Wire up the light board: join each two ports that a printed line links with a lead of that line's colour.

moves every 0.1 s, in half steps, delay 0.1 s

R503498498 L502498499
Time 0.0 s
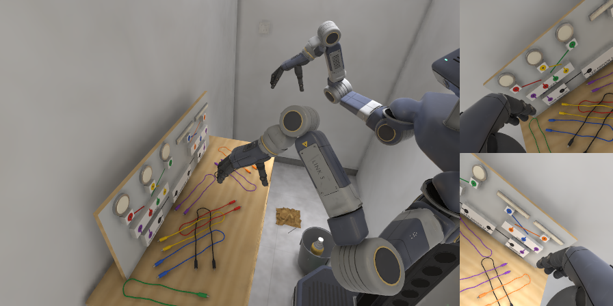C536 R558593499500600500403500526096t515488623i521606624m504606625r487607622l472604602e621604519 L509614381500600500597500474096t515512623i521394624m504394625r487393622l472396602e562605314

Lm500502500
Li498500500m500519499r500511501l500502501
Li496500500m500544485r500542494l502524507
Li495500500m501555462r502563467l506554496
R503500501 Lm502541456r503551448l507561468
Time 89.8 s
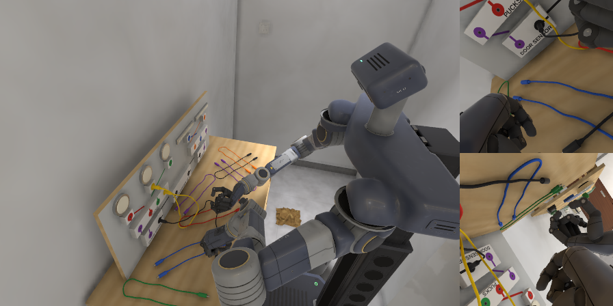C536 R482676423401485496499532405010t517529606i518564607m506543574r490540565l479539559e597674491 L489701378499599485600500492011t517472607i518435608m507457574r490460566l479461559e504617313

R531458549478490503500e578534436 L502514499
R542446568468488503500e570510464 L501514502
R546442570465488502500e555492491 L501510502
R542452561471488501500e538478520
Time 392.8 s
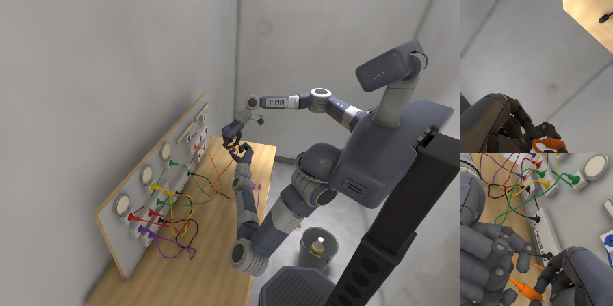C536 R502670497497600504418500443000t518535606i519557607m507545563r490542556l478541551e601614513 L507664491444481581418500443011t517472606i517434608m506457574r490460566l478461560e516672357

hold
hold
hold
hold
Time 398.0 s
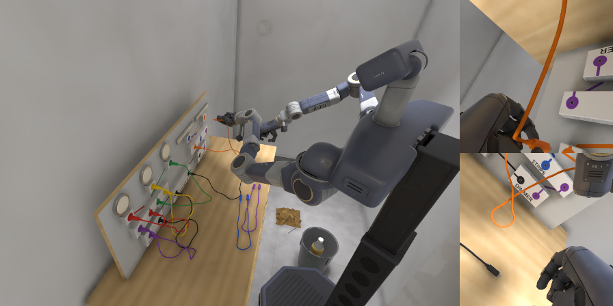C536 R549682530504599513404500529011t517528606i517566607m507544574r490541566l479539559e644596519 L483654540407497537475430433001t517465606i519443608m507455563r490458556l478459551e515646430

hold
L501498497
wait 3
R498498494 L498498494
hold
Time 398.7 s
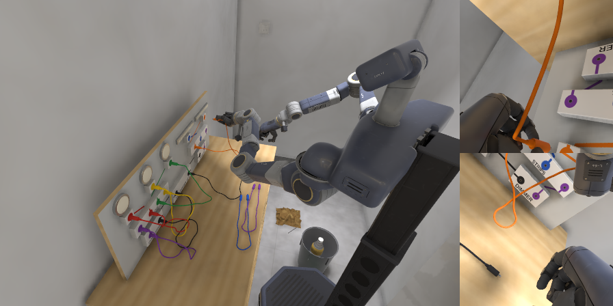C536 R549682530504599513404500529011t517528606i517566607m507544574r490541566l479539559e644596519 L482654540407497537476430433001t517465606i519443608m507455563r490458556l478459551e516645430

hold
R499500496
hold
hold
R501498497 L494496499501502502500t503483490i504517489r500499500
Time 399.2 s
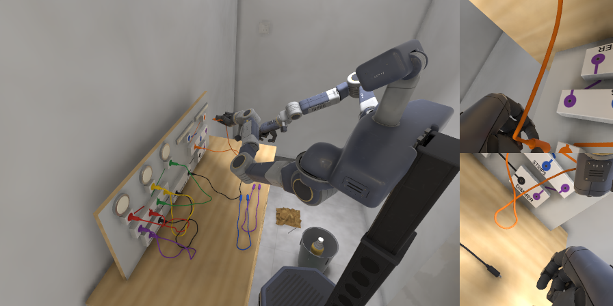C536 R549682530504599513404500529011t517528606i517566607m507544574r490541566l479539559e643597519 L482654540407497537476430433001t517465606i518443608m507455563r490458556l478459551e515646430

L490496502502504506500t503479487i505520486
L481496504i505521486
L473498504i505521485
L471498503
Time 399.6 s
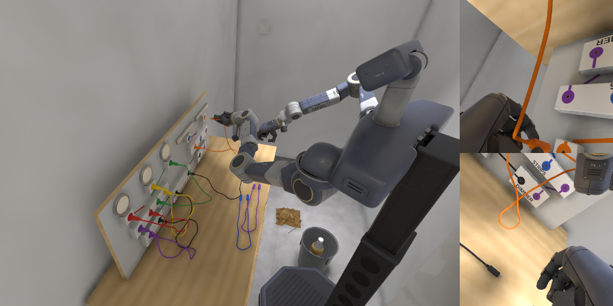C536 R549682530504599513404500529011t517528606i517566607m507544574r490541566l479539559e643597519 L479653541408494539476429433001t517465606i518443608m507455563r490457556l478459551e515645429

L473498504
L480496502
L486498500t503478486m500499500r500500499
L486498500
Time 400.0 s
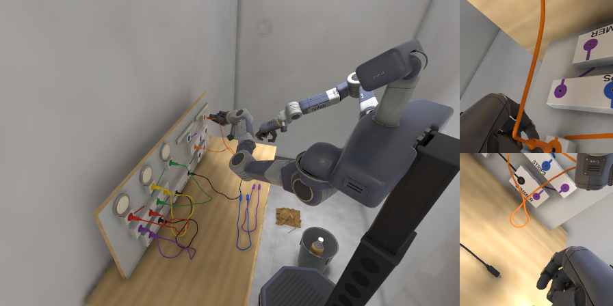C536 R549682530504599513404500529011t517528606i517566607m507544574r490541566l479539559e643597519 L473653542408494539476429433001t517465606i518443608m507455563r490457556l478459551e514643430

L486498500
L486498500
L481498496
L476498497500500500500
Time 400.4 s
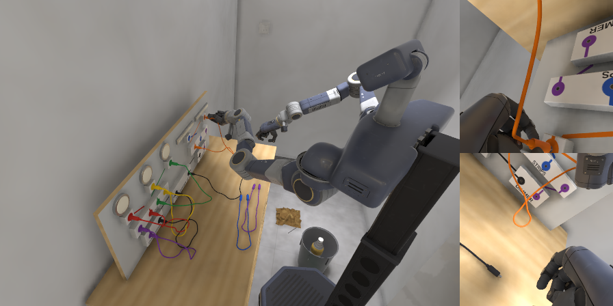C536 R550682530504599513404500529011t517528606i517566607m507544574r490541566l479539559e643597519 L472653543408494539476430433001t517465606i518443608m506455563r490457556l478459551e514642431

L471500496
L468502496
L462502495
hold
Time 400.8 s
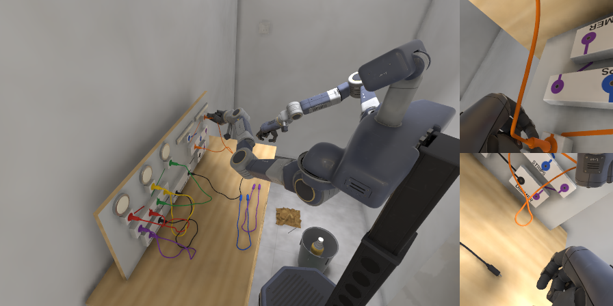C536 R550682530503599513404500529011t517528606i517566607m507544574r490541566l479539559e643597519 L470653544408494540475430433000t517464605i518443608m506454563r490457556l478459551e514641431

L473504492
Lt504485491i504517489
hold
hold
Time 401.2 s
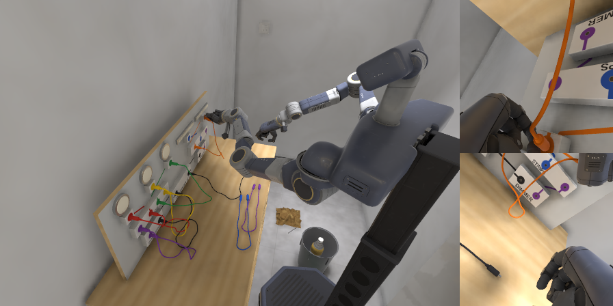C536 R549682530504599513404500529011t517528606i517566607m507544574r490541566l479539559e643597520 L468653545409494540475430433000t516458603i519448606m507454563r490457556l478459551e514640432

Lt501501503i499499502m500502512r500503510l501502509
Lt502495498i501506497m500502510r500502509l501502507
Lt504488493i503513492m500501505r500501504l501501503
Lt506483488i505519486m500500497r500500497l501500498
